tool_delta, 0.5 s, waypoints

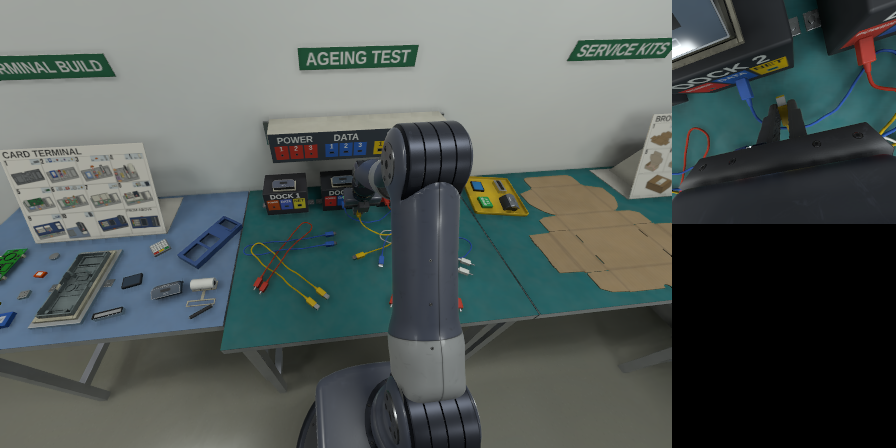R 77 606 626, -3 94 34, 99 0 11, 13. Base. Head -6 47. Camera 654, 0 73 68, 100 0 0

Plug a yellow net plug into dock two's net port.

R531501512500504500487 B500500500
